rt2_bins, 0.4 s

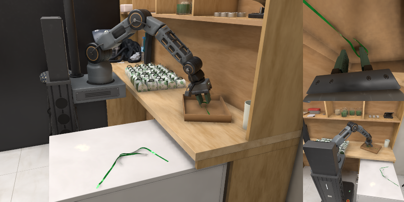R 500 -403 896, 36 -10 -93, -56 77 -30, 30. Camera -157 -1392 1326, 33 88 -35, 93 -35 0

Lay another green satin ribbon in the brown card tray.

0 116 123 175 129 130 130 173
